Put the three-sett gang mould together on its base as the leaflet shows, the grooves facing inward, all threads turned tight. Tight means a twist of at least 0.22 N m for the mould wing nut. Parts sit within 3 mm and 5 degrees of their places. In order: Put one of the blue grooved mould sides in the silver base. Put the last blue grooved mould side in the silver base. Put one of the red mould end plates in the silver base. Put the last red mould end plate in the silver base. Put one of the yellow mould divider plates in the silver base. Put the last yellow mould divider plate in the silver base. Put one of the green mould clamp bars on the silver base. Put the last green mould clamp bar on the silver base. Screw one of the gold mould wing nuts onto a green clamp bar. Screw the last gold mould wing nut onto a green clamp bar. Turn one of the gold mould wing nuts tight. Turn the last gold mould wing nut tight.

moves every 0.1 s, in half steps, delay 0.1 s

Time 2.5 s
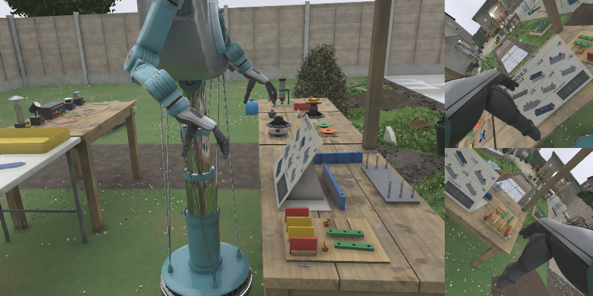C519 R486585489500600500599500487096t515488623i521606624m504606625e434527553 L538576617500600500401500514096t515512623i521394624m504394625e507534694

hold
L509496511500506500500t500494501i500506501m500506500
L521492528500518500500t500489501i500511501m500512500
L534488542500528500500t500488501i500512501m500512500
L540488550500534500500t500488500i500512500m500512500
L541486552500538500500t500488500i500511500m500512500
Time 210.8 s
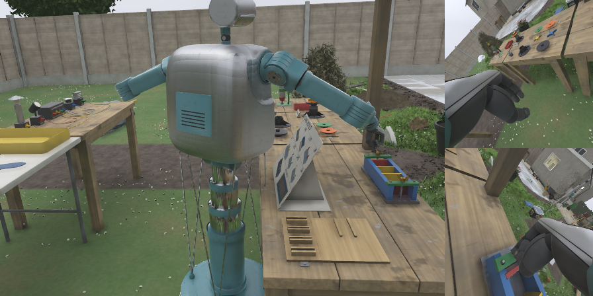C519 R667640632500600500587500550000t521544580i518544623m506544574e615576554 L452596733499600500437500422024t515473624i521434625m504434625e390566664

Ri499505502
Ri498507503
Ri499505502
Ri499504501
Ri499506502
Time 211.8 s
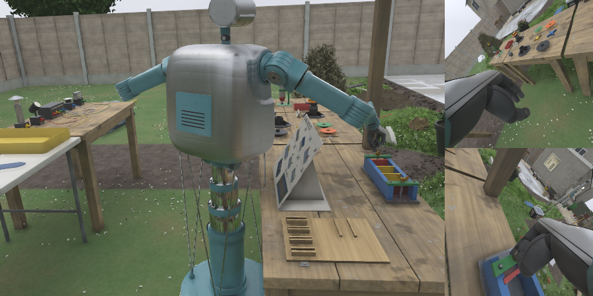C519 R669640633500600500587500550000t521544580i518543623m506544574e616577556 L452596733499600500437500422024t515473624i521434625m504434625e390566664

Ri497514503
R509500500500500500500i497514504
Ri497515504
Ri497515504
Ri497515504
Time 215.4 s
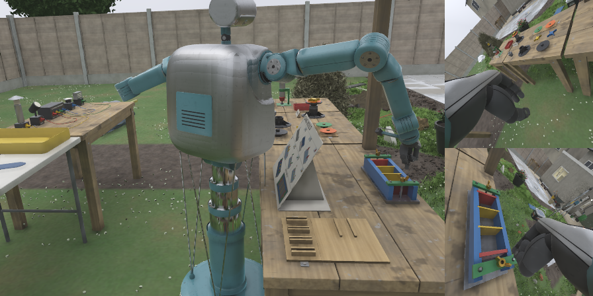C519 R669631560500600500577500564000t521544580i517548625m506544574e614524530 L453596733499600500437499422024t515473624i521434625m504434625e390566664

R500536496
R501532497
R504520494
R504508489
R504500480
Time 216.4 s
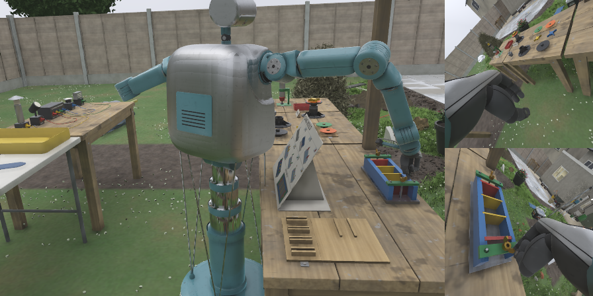C519 R666638552500600501577499564000t521544580i517551625m506544574e614530528 L453596733499600500437499422024t515473624i521434625m504434625e390566664

R464502523i501496499
R475502538i501495499
R495500546
R516500545
R534500531500498500500i499500500
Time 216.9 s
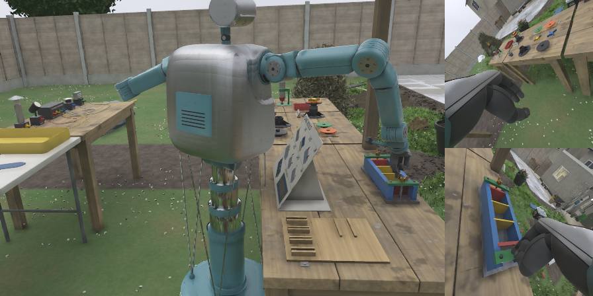C519 R660639559500600500577500564000t521544580i518544623m506544574e612528526 L453596733499600500437499422024t515473624i521434625m504434625e390566664

R544500510i500501500
R544500486
R534500469
R516500458
R496500453i499502501
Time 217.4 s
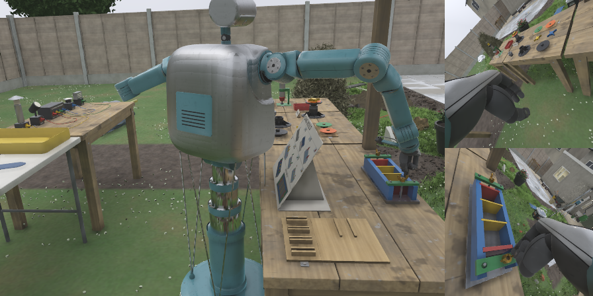C519 R669639558500600500576500565000t521543580i518544623m506544574e614532528 L453596733499600500437499422024t515473624i521434625m504434625e390566664

R475502461i499503501
R461502476i499503501
R455502499i499503501
R458502519i499503501
R472502535i500501500
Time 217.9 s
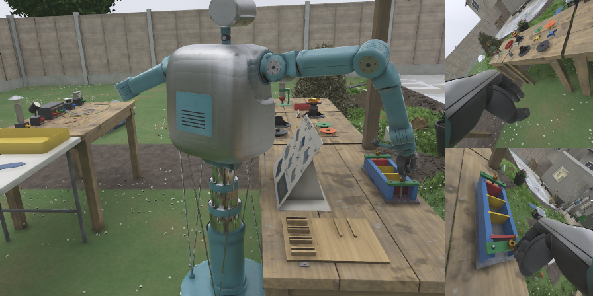C519 R662639552501600500576499564000t521544580i517550625m506544574e613528527 L453596733499600500437499422024t515473624i521434625m504434625e390566664

R490502544
R512500545i499500500
R530500537i499504501
R542500516i499503501
R547500496i499502501
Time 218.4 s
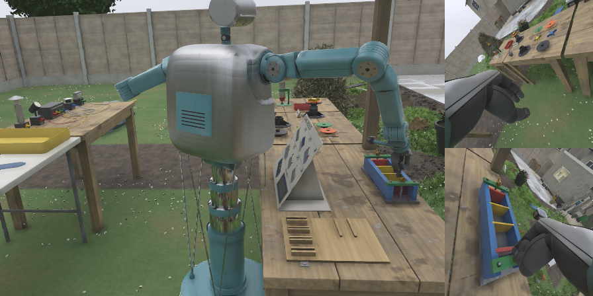C519 R663639561500600500576500565000t521544580i517547624m506544574e613530526 L452596733499600500437499422024t515473624i521434625m504434625e390566664

R537500474
R522500461
R502500457
R483502459
R465502472i499500500
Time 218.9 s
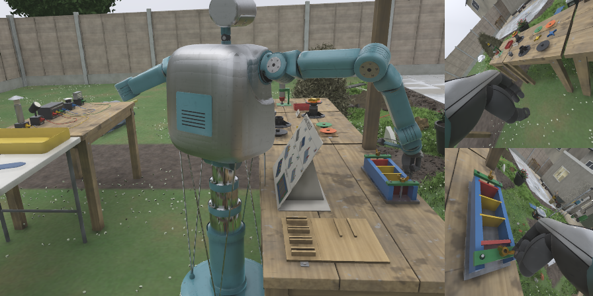C519 R669639554500600500576500565000t521544580i517551625m506544574e615532529 L453596733499600500437499422024t515473624i521434625m504434625e390566664

R456502490i500497499
R457502511
R465502529
R482502541i501494498
R499502547i501494498
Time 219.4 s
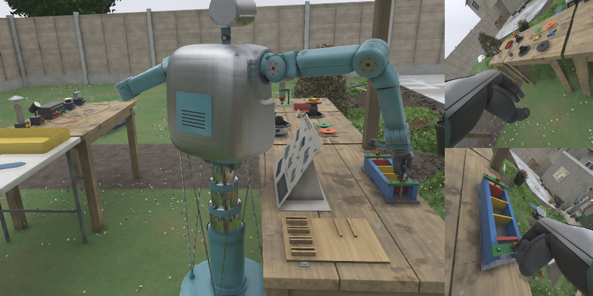C519 R660639555500600500577500564000t521544580i517550625m506544574e613528526 L453596733499600500437499422024t515473624i521434625m504434625e390566664

R524500542i500497499
R539500528i500499500
R546500503
R542500481i499504502
R526500466
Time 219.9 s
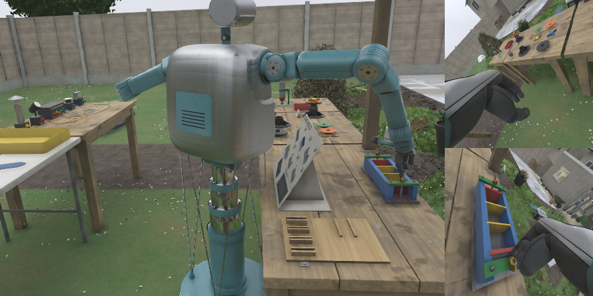C519 R667640561500600500576500565000t521544580i518543623m506544574e613532527 L453596733499600500437499422024t515473624i521434625m504434625e390566664

R510500456i499504501
R489500457i499503501
R471502465i499504501
R459502483i499504501
R455502503
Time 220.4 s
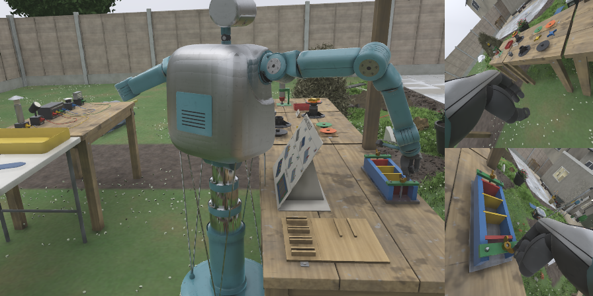C519 R666640552500600500576500565000t521544580i517549625m506544574e614531528 L453596733499600500437499422024t515473624i521434625m504434625e390566664

R464502523
R475502538
R497500546
R516500545
R534500531
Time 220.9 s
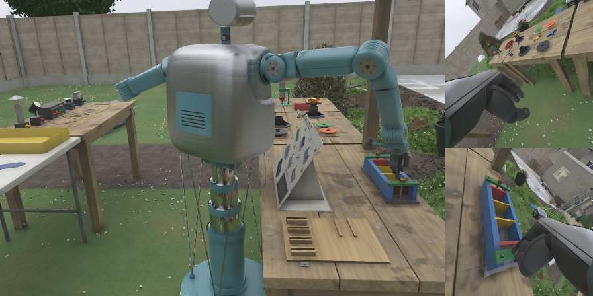C519 R660640559500600500576500565000t521544580i517546624m506544574e613529526 L453596733499600500437500422024t515473624i521434625m504434625e390566664

R544502510
R542502490
R530502473
R514500469
R505500472i499506502
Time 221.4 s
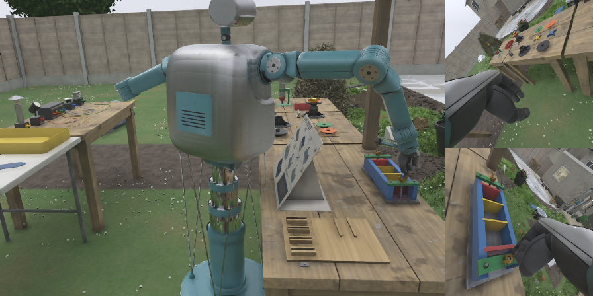C519 R669640558500600500576500565000t521544580i517547624m506544574e614533528 L453596733499600500437499422024t515473624i521434625m504434625e390566664

R499500474i499506502
R494502478
R493502485
Ri500497499
Ri501494498
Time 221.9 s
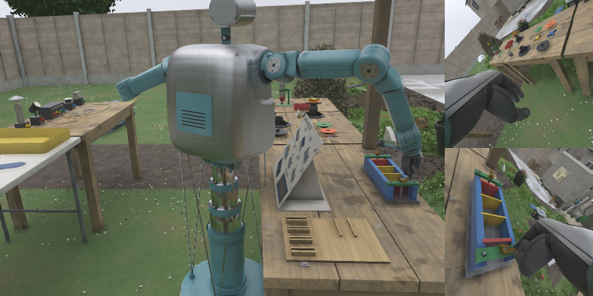C519 R669640554500600501576499565000t521544580i516556627m506544574e614532528 L453596733499600500437499422024t515473624i521434625m504434625e390566664

Ri501493498
Ri501490497
Ri501491498
R496500495i502489497
R492500493i501490497
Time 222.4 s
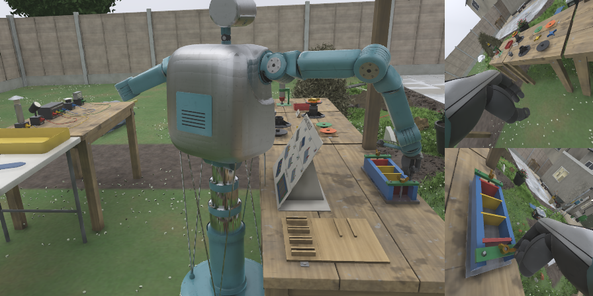C519 R669640554500600500576499565000t521544580i516554626m506544574e614532528 L453596733499600500437499422024t515473624i521434625m504434625e390566664

R490500492i501492498
R487500491i501491497
R488500492
Ri502490497
Ri502488496
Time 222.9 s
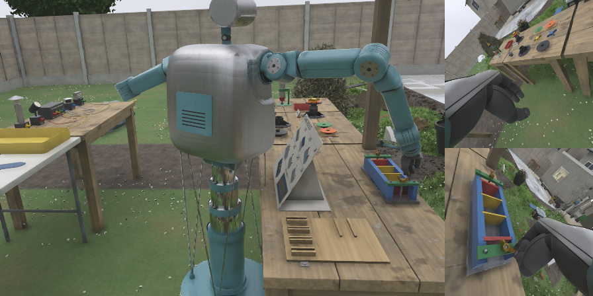C519 R668640553501600501576499565000t521544580i516554626m506544574e614531528 L453596733499600500437499422024t515473624i521434625m504434625e390566664

hold
Ri502487496
Ri502487496
Ri502486495
Ri503485494
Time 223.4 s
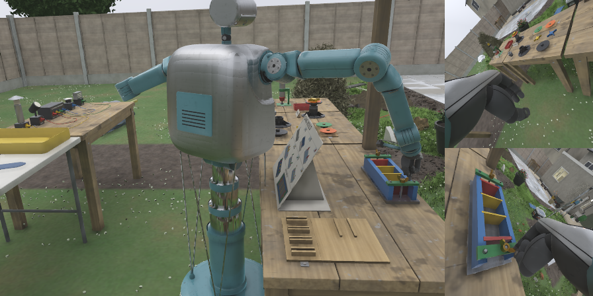C519 R668640553501600500576499565000t521544580i516552626m506544574e614531528 L453596733499600500437499422024t515473624i521434625m504434625e390566664

R498502501
R504502509i503484494
R505500515
R503496516i500486494
R499482512i499490495
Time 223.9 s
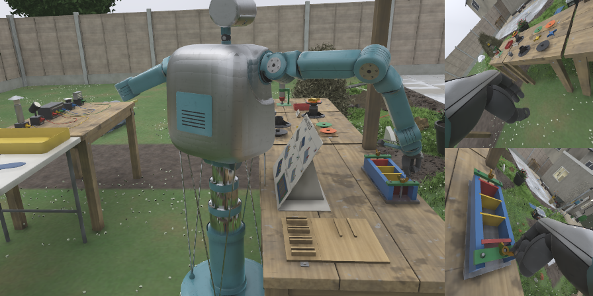C519 R669640555500600500576500564000t521544580i521543623m506544574e614532528 L453596733499600500437499422024t515473624i521434625m504434625e390566664

R497460503i499493496
R497438488i501491495
R497424470i498503501
R495422452i498503501
R494424439
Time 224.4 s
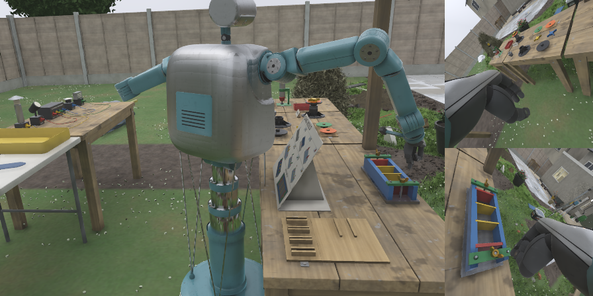C519 R669626552501600500576500565000t521543581i519540621m506544574e614520531 L453596733499600500437499422024t515473624i521434625m504434625e390566664

R493434437i499504502
R494446443i499505502
R495460456i499505502
R497472469
R499484483
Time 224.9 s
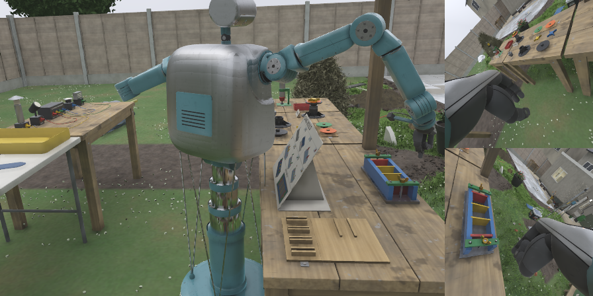C519 R668611538500600500576499565000t521544580i517547624m506544574e612507535 L453596733499600500437499422024t515473624i521434625m504434625e390566664

hold
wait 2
Rt500500502i500502501m500500501
Rt499499516i499515504m500501509
Rt497484536i500535504m499512532
Rt495456541i502545501m498533546
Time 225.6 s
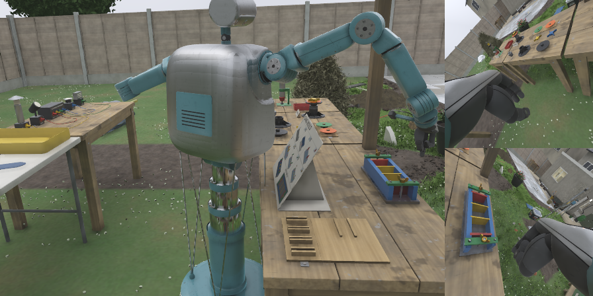C519 R667610536500600500576500565000t521544585i517552626m506544577e611506536 L453596733499600500437499422024t515473624i521434625m504434625e390566664

Rt496450527i504540497m499554538
Rt497460507i504526495m499549519
Rt499480497m500531503
Rm500514499
Rm500505499
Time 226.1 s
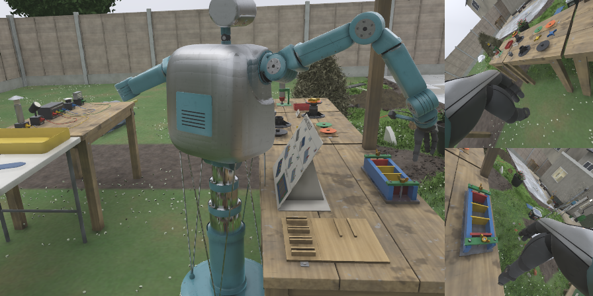C519 R667610536500600500576500565096t515491624i521604625m504601626e611506536 L453596733499600500437499422024t515473624i521434625m504434625e390566664

hold
hold
hold
hold
hold
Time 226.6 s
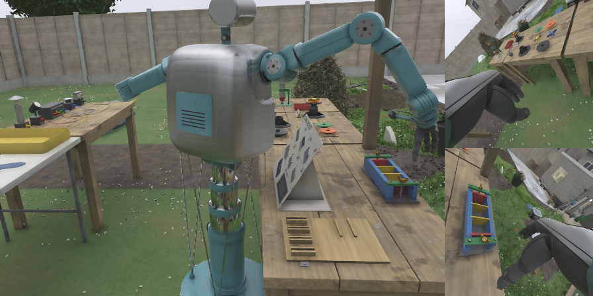C519 R667610536500600500576500565096t515488623i521606624m504606625e611506536 L453596733499600500437499422024t515473624i521434625m504434625e390566664

hold
hold
hold
hold
hold
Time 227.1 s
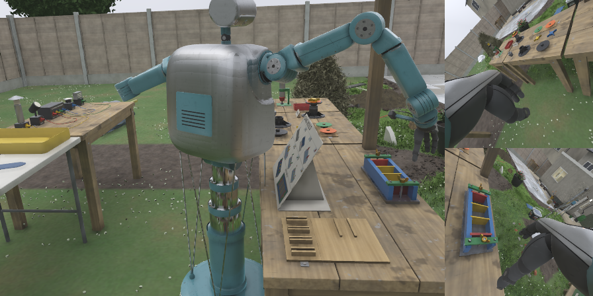C519 R667610536500600500576500565096t515488623i521606624m504606625e611506536 L453596733499600500437499422024t515473624i521434625m504434625e390566664

done
